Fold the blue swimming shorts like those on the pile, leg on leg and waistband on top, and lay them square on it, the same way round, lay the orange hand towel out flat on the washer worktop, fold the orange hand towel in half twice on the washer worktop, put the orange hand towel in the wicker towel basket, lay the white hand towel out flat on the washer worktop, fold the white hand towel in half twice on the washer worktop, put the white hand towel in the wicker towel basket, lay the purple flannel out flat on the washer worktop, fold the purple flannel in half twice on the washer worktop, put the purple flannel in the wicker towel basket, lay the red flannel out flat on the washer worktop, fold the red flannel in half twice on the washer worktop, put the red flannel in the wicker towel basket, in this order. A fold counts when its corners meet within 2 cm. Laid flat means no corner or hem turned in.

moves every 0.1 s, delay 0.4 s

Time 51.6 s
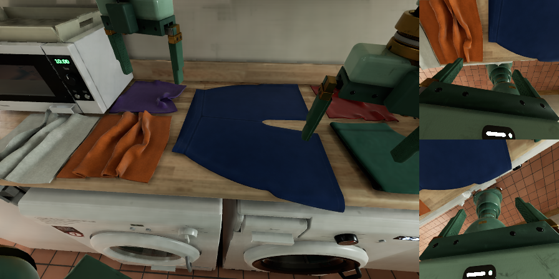C545 R549545293500600500594500467110e605495249 L467538334500600500594500467110e402496303 E521545

hold
L500500499 E491500
E468499
R500499499 E435497
R500499499 E401496
E375495
E362494
L500499500 E362494
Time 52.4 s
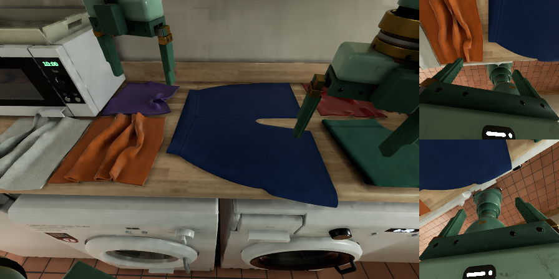C545 R542545299500600500597500477110e602495261 L455538330500600500597500477110e395496292 E514545

E377495
E404496
E440498
hold
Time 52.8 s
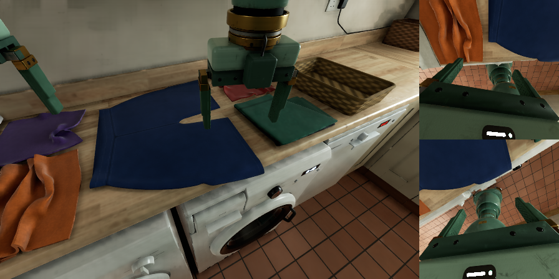C544 R498545311500600500595500532110e570496311 L408539292500600500595500532110e377497228 E483544

hold
hold
hold
hold
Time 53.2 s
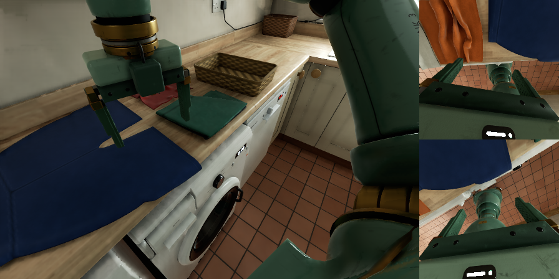C543 R471546307500600500579500561110e539496330 L392539259500600500579500561110e383497189 E463543

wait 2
B503495507
B508485519
B513474533
B518466544
B522460552
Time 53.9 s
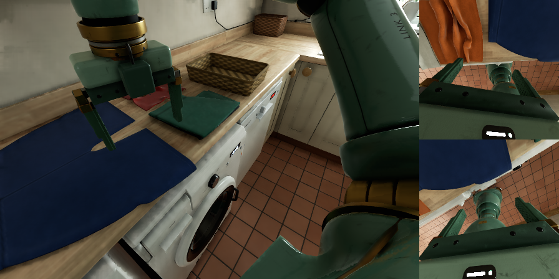C543 R470546306500600500578500562110e537496331 L392539258500600500578500562110e384497187 E463543

B524456556
B524456556
B522460552
B518467543
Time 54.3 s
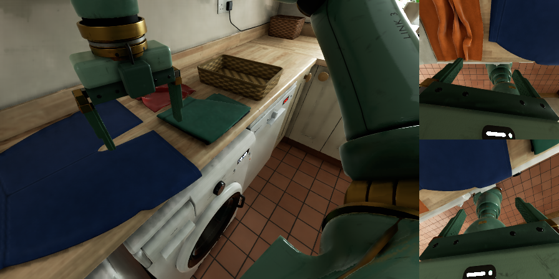C543 R470546306500600500578500562110e536496334 L392539258500600500578500562110e385497187 E463543

B513476531
B507487516
hold
hold
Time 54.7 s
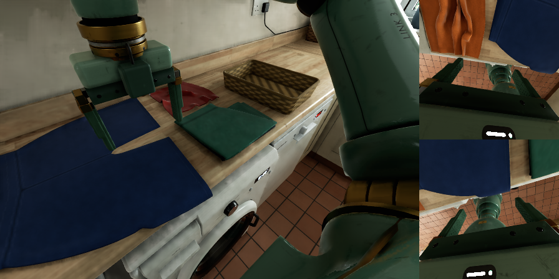C543 R470546306500600500578500562110e536496332 L392539258500600500578500562110e385497187 E463543

hold
hold
hold
E511503
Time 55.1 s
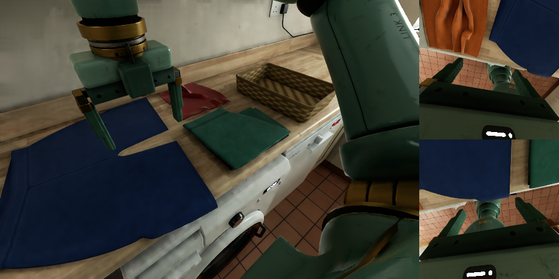C543 R470546306500600500578500562110e537496330 L392539258500600500578500562110e384497187 E463543

E536511
E569521
E598530
E613534
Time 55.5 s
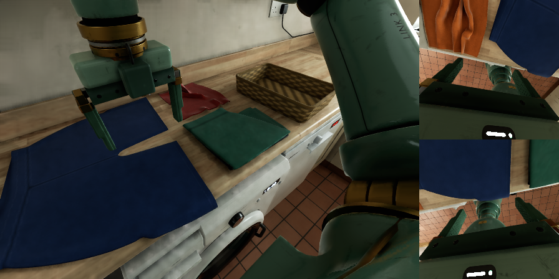C543 R470546306500600500578500562110e538496330 L392539258500600500578500562110e384497187 E463543

E608533
E583525
hold
hold
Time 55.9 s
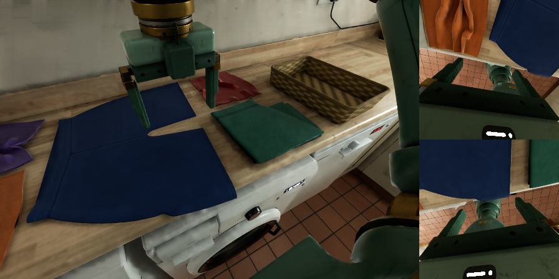C548 R494544312500600500593500537110e565494316 L405537289500600500593500537110e377495224 E480548

hold
hold
hold
hold
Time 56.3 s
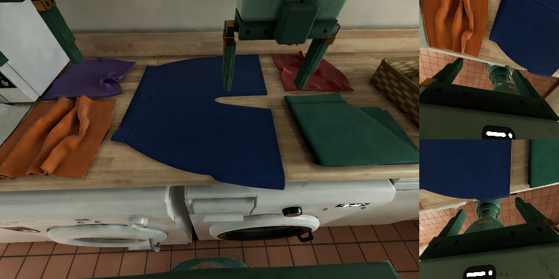C554 R522542310500600500600500504110e590492290 L430535318500600500600500504110e382493266 E499554

hold
R501499503501504501500 L500499503501504501500
R503498508502509501500 L501499506502509502500
R505498512502513502500 L502499509502513502500
R506497514502515503500 L501498512502515502500
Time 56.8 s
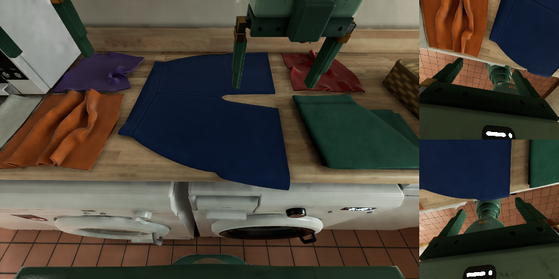C554 R523542310500600500600500502110e591492289 L431535319500600500600500502110e382493268 E500554

R506497515503516503500 L501498513503516503500
R505497515503516503500 L502498512503516503500
R505497515503516503500 L502498512503516503500
R506497516503516502500 L501498513503516503500
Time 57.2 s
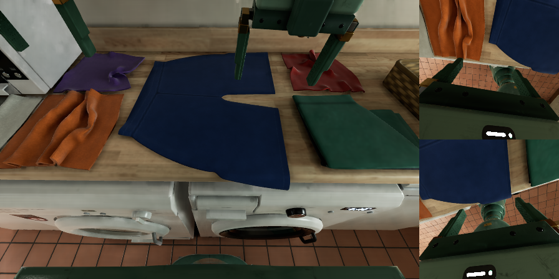C554 R524541314498600503599503488110e592493288 L432534322498600502599503488110e383493270 E500554

R506497516504516502500 L501498513504516503500
R506497515504516503500 L502498513504516503500
R506497515503516503500 L502499512503516503500
R506497515503516503500 L502498512503516503500
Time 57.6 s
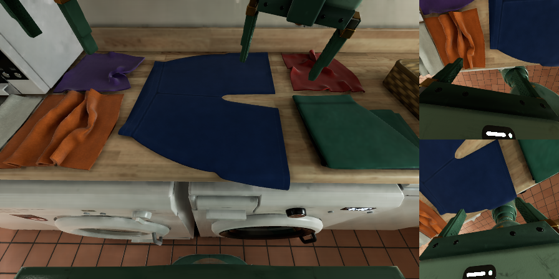C554 R527540322494599508592508462110e594494288 L432534329494600508592508462110e386495274 E500554

R506498516503516503500 L501498513503516503500
R506497516503516503500 L502498513503516502500
R506497515503516502500 L502499513503516502500
R506497515503516502500 L502499512503516503500
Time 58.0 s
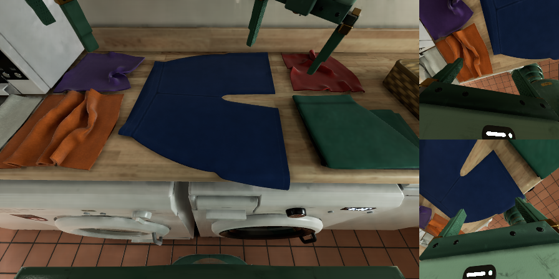C554 R529539329493599514580515441110e596495288 L433533334492599514580515441110e387498278 E500554

R506497515503516503500 L502498512504516503500
R506497515504516503500 L502498513504516503500
R507497515504516502500 L502498513503516503500
R506497515503516502500 L502498513503516503500
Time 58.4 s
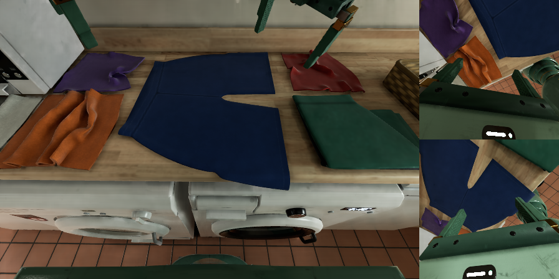C554 R531538335493598519565519426110e596496288 L434533339493598519565519426110e388500280 E500554

R506497516503516503500 L502498513503516503500
R506497516503516503500 L503499512503516503500
R507497515503516503500 L503498512503516502500
R506497515503516503500 L503498512504516502500
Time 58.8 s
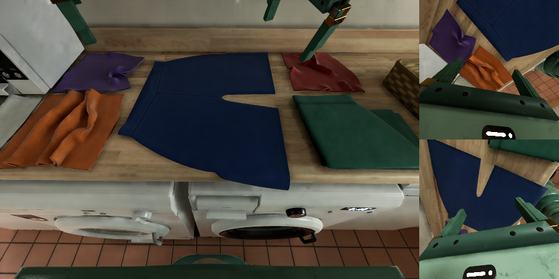C554 R534537342494596526542526413110e595496289 L434532346494596526541526413110e390504284 E500554

R506497515504516502500 L502498513504515503500
R506497515504516503496 L502498513503515503496
R506497515503515505500 L502498512503515505500
R506497515503514506495 L502499512504515507492
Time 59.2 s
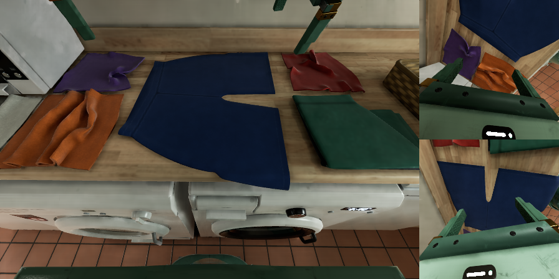C554 R537536349497595531518531407110e594497290 L435531352497595531518531407110e391508287 E500554

R505497515504514507500 L502498513504514508500
R505496516504514508495 L502498513503514508495
R505496516503514509500 L502498512503514508500
R505497515503514509496 L501498513504514508495
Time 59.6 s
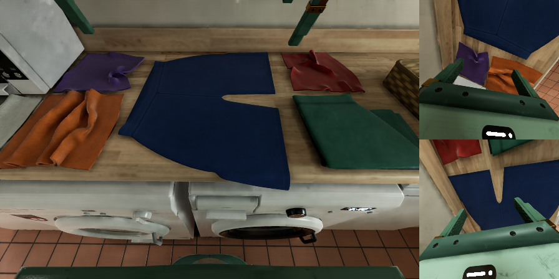C554 R539535355498594535497535406102e593497291 L436531357498594535497535406102e393511289 E500554

R505497515504514508500 L501498513504514509500
R505497515504514508495 L501498512504514509496
R505497516504514508500 L502498512504513508500
R506497516504514508495 L501498513504513508495
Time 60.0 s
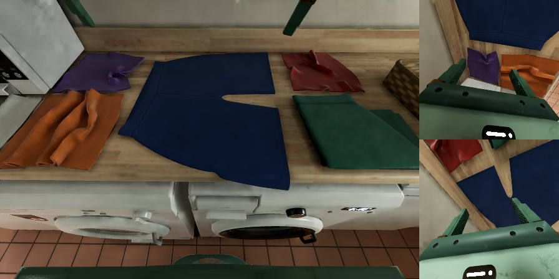C554 R541533363494591540470537412093e594500292 L437530363494591540470537412092e397513293 E500554

R505497515504514508500 L502498513504514508500
R505496515504514509496 L502498513504514509495
R506495516504514509500 L501498513504514509500
R508492517503515510495 L502498514504514509496
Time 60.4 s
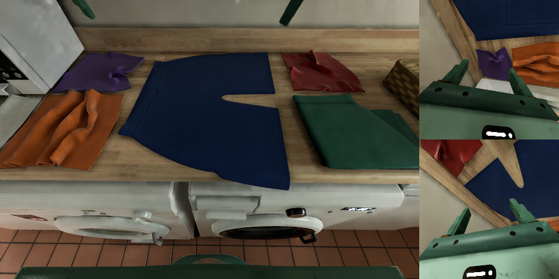C554 R543532371492588546448536423083e593503294 L437530369492588546448536422083e400516296 E500554

R509491517501515512500 L503498514503514508500
R509490517500515513495 L503498513503513508495
R510489518499516515500 L504498516502515510500
R513488520498516516496 L506497518499517512495
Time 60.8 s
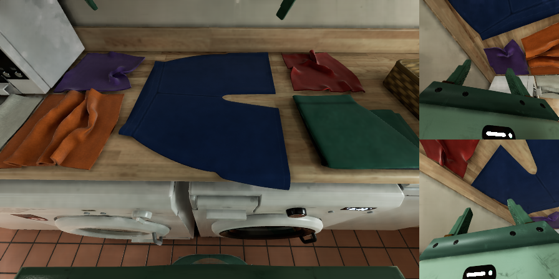C554 R545532377494583555431536438074e594505295 L438529375491585552429531437074e404519298 E500554

R516487520497516516500 L508497519496518514500
R505503503499499500495 L505501504499500500500 B500500500
R504504502498497500500 L509502500496501499500 B500500501
R499505498495499505500 B499500502
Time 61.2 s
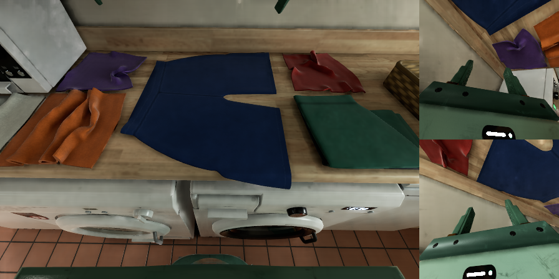C554 R547532385496577563417533455065e594508298 L439528380494575565418534454064e403525299 E500554

L509508496490502499500
hold
hold
R498498498 E503489
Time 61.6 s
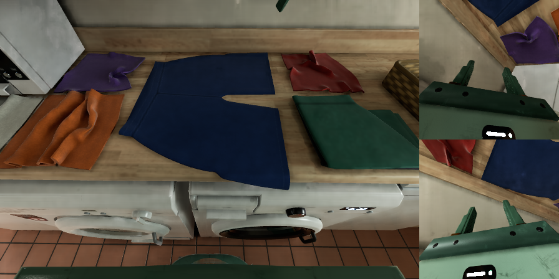C554 R547533386498576565417535457060e593509298 L438527382493570571417535457064e400526298 E500554

E507464
L499500501 E513430
E518398
E522377
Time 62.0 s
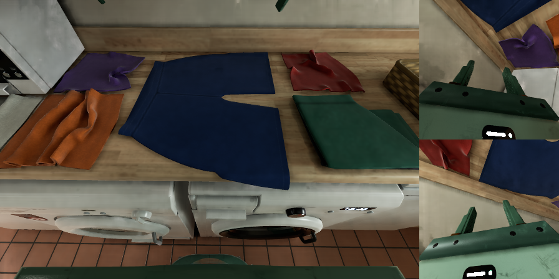C554 R547533385496577563416532456060e593509297 L439529381494573568418536455064e400526298 E500554

E523371
E521382
E516407
E510443
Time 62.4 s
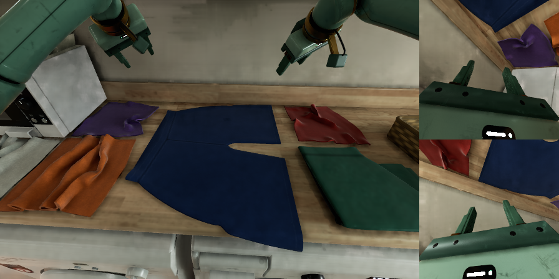C533 R557541376500577563413532461060e597517285 L449537379498573569415535461064e405534299 E504533

hold
hold
hold
hold
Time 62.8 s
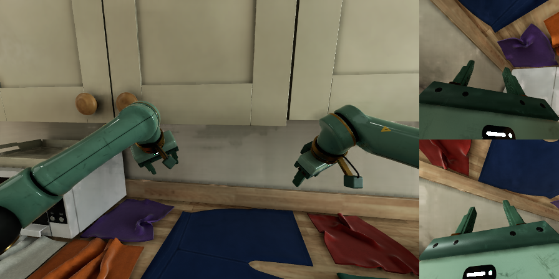C508 R569553369505577563411532468060e601528275 L461548380504573568412535468064e411545304 E508508

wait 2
E499502
E495519
E488548
E480581
E474603
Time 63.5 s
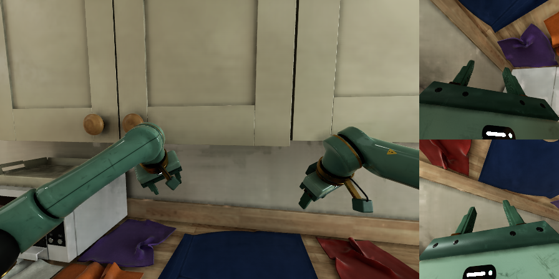C506 R570553368506577563410532469060e602529274 L463549380504573568412535468064e412546304 E509506

E473607
E477590
E486558
hold
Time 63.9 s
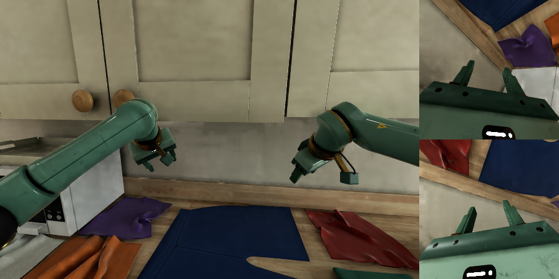C518 R561548372502577563412532464060e599523280 L454543378500573569414535463064e407541300 E506518

hold
hold
hold
hold
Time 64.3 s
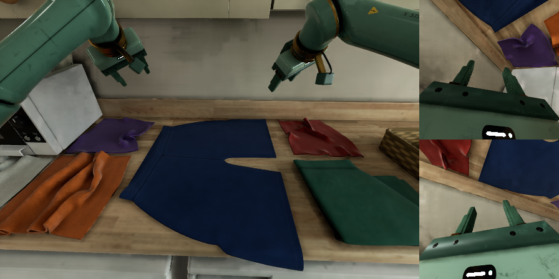C538 R548539380496577563416532456060e593515291 L440535377494573568417535456064e401532294 E501538

hold
L499500500
R500505501e500505502 L499505501e502502503
R500514501499500500500e502513504 L499513502e502510505
R500523502e504521505 L499523502e500519506
R500526502e505523505 L500528502497501500500e497523505
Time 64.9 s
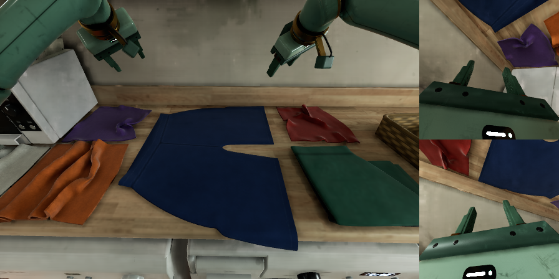C540 R547538381496577563416532456060e593514293 L439534377494573568418535455064e401531294 E500540

R501526501e506524505 L500527500e497523506
R500520500e505522505 L500521499e496520505
R500516499e504519505 L500516499e496518505
R500519499e505521505 L500519499e496520506
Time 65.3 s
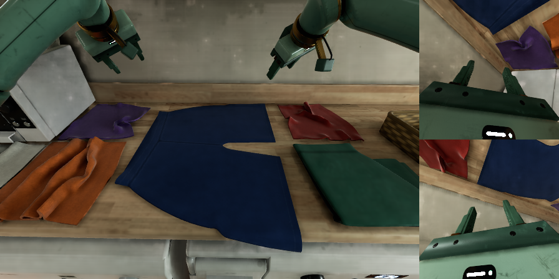C540 R547541379496578563416531455060e594515291 L439536375494574566417533455064e400532293 E500540

R500521499e505523505 L499521499e495521506
R500519499e505522505 L500519499e495520505
R500515498e505519505 L500515497e495516504
R500510497e504517504 L500510497e495512504
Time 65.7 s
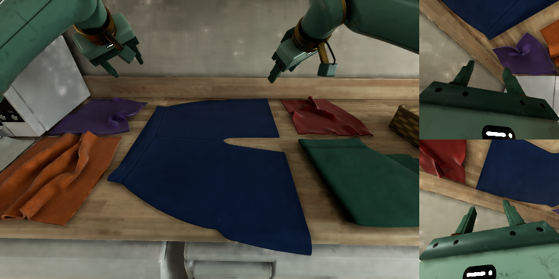C540 R547541375496578563416531456060e596515289 L439536371494575566417533455064e398532291 E500540

R500503497e503511503 L500503497e497506503
hold
R500497498501500500500 L500497498501500500500
hold
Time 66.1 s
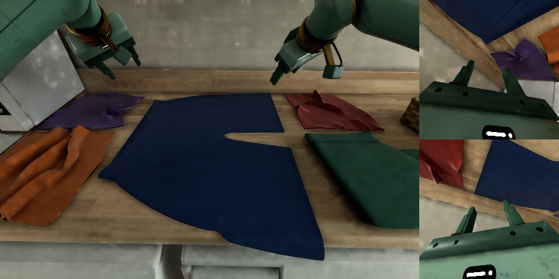C540 R547539370496578563416532456060e599515287 L439535366494575566417533455064e396531288 E500540

hold
hold
Le496488496
L501499499e493478492
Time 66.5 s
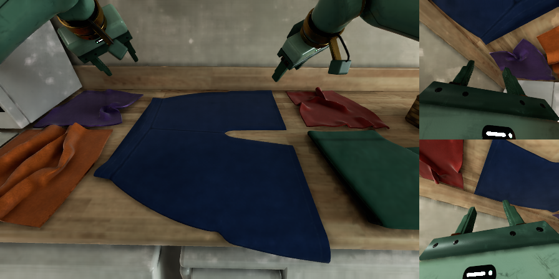C540 R547537368496577564416532456060e599515287 L439533364494575566417533455064e395530288 E500540

Le491475489
Le494472489
Le495472488
Re500499500 Le497473488
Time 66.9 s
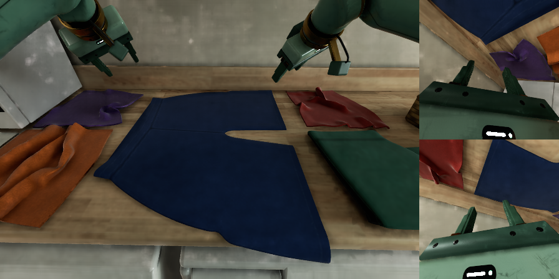C540 R547538368496577563416532456060e599515286 L439533364494575566417533455064e394525286 E500540

Le499474488
Le501473488
R500499500 L501499499e503473488
Le506472488
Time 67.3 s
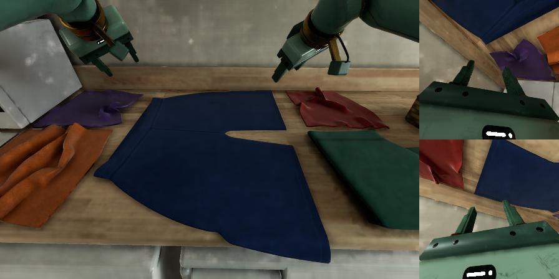C540 R547537368496577563416532456060e599515286 L439533364494575566417533455064e392513281 E500540

Le507474488
hold
hold
hold
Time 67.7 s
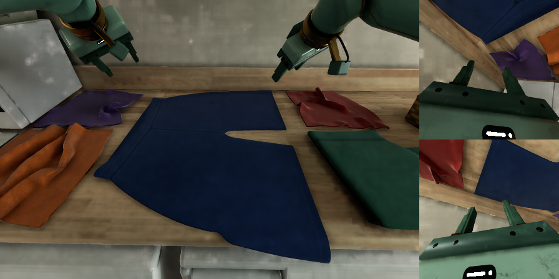C540 R547538369496577563416532456060e599515287 L439533365494575566417533455064e393502276 E500540

hold
hold
R500500499 L499500499
R500506500e500507503 L499506500e497512505
R500515501499500500500e502516506 L500515501499500500500e494529512
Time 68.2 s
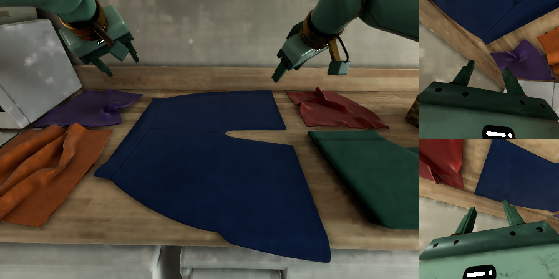C540 R547538369496577563416532456060e599514286 L439533364494575566417533455064e394498274 E500540

R500523502e503523507 L500523503e492540515
R500527502e505526507 L500528503e491543515
R500523500e505524506 L500523500e493536512
R500518499e504520506 L500517498e495529509
R500519499e504521506 L500519499e495531509
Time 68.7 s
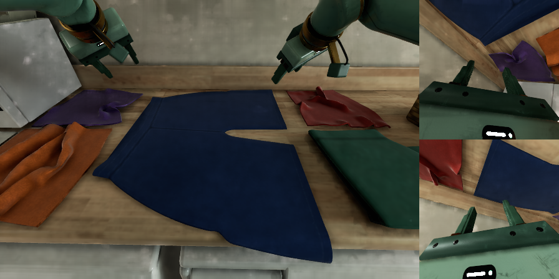C540 R547539368496578563416532456060e599515287 L439534364494575566417533455064e393501276 E500540

R500521500e504523507 L500521500e495531510
R500517500e504520506 L500518500e496527509
R500515498e504519506 L500516498e496527509
R500516497e504521506 L500516497e496529511
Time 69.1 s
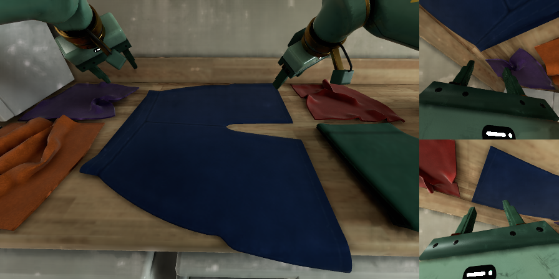C540 R547540363496578563416532456060e602518284 L439535358494575566417533455064e389511276 E500540

R500512498e504519506 L500513498e497527510
R500504498e503512504 L499504498501500500500e499520507
R500499497501500500500 L500498497e500509504
Le501503502
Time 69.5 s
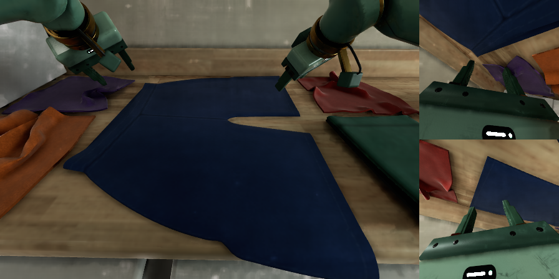C540 R547539357496578563416532456060e604518282 L439534353494575566417533455064e387514275 E500540

hold
hold
R501502510500503502490 L501503507500502502486
R502502520502506504500 L502504514500506504500
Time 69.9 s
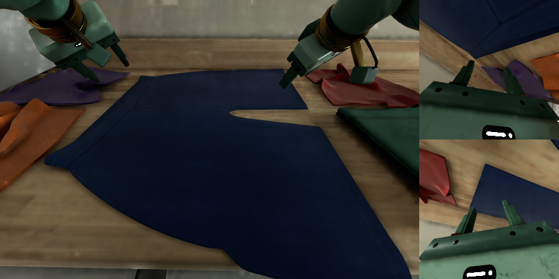C540 R547535353496577563416532456060e605516279 L439531349494575566417534455064e387514274 E500540

R503505530504508505500 L504507521499509505500
R504506536504509507500 L505508526499510506500
R505505538505510507500 L505508527500511507500
R504505538505510507500 L506508527501512507500
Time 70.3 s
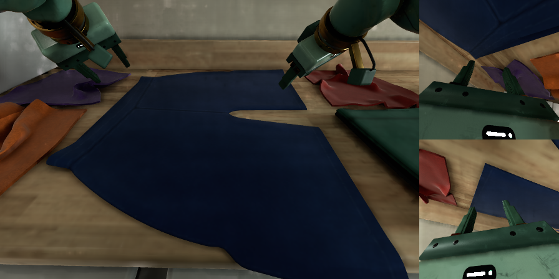C540 R548536357496577564414530459050e603517281 L440532352494575566415532457050e388516276 E500540

R503505538505511507500 L505508527501512507500
R504505538505511507500 L505508527500511507500
R505505538506510507500 L505508527500511506500
R505504538506510508500 L505507527500512506500
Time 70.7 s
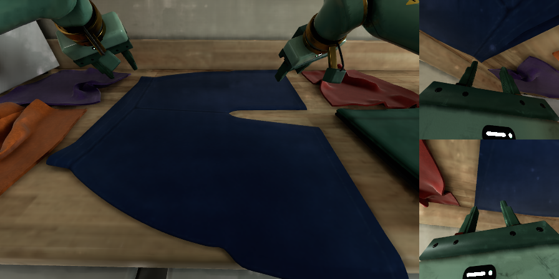C540 R549539372498573568407524472050e596521286 L441535363497575566407523470050e394520281 E500540

R504505538505511508500 L505507527500512507500
R504504537505511507500 L506507527501511507500
R504504533505509506500 L505507524501510506500
R503503528505508505500 L504505520501509505500
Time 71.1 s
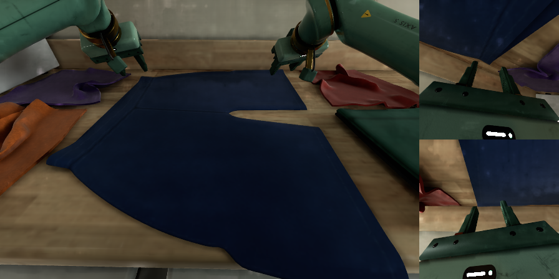C540 R551541389501569573402514488050e586525292 L443539375501576565402513487050e401523287 E500540

R502501521504506503500 L503503514501507504500
R501501514503504502500 L502502510501504503500
L501501505
hold
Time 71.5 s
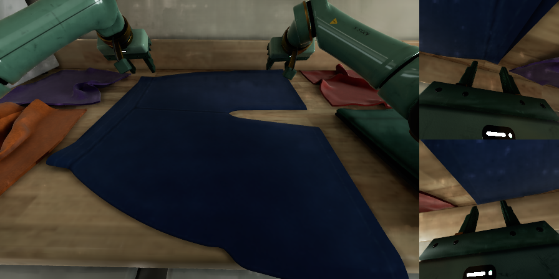C540 R552543404504565576400503503050e570526297 L445543386504577564400503502050e411525291 E500540

R501498500501501500500 L500498499500500500500
hold
L500499499
hold
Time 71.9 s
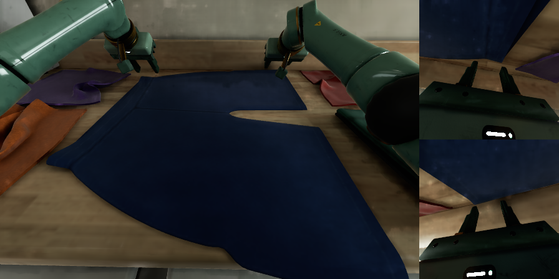C540 R553544410506563577400500508050e561525297 L446544390505577564400500508050e414525292 E500540

hold
R499498499 L499498499
R499497499
hold
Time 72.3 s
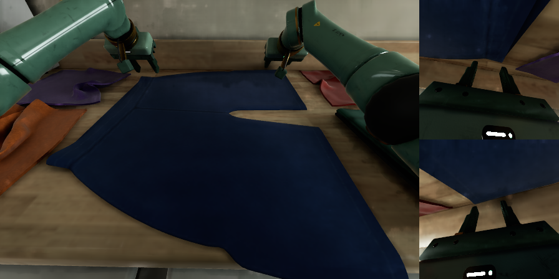C540 R553544410507562578400500509050e561525298 L446544389505577564400500508050e414525292 E500540

hold
hold
R500502500 L501501499
R500504500 L502503499
R499507500 L503506499500501500500
